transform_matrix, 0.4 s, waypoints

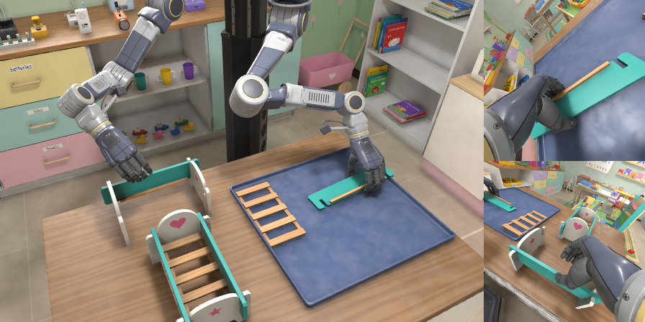R 577 -31 914, -27 29 -92, 55 83 10, 34, tips 15 22 124, 21 72 126, 4 71 125, -13 71 122, -27 74 109. L 298 521 800, 2 2 -100, -67 -74 -2, 56, tips 15 -9 124, 21 -80 125, 4 -80 125, -13 -80 121, -28 -79 109. Base. Camera 1225 517 1609, -71 -29 -64, -37 93 -1
right matrix: -0.790 0.552 -0.267 0.577 0.482 0.828 0.286 -0.031 0.379 0.098 -0.920 0.914; gripper: 0.034; thumb: 0.015 0.022 0.124; index: 0.021 0.072 0.126; middle: 0.004 0.071 0.125; ring: -0.013 0.071 0.122; little: -0.027 0.074 0.109
left matrix: 0.741 -0.671 0.015 0.298 -0.671 -0.741 0.020 0.521 -0.002 -0.025 -1.000 0.800; gripper: 0.056; thumb: 0.015 -0.009 0.124; index: 0.021 -0.080 0.125; middle: 0.004 -0.080 0.125; ring: -0.013 -0.080 0.121; little: -0.028 -0.079 0.109
base: 0.000 0.000 0.000

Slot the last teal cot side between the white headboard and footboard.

right matrix: -0.755 0.591 -0.285 0.575 0.509 0.802 0.314 -0.021 0.414 0.092 -0.906 0.918; gripper: 0.035; middle: 0.004 0.072 0.125; ring: -0.013 0.072 0.122; little: -0.028 0.074 0.109
left matrix: 0.742 -0.670 0.017 0.298 -0.670 -0.742 0.021 0.521 -0.002 -0.027 -1.000 0.800; gripper: 0.041; thumb: 0.016 -0.022 0.123; index: 0.021 -0.075 0.125; middle: 0.004 -0.077 0.124; ring: -0.013 -0.077 0.121; little: -0.027 -0.078 0.109
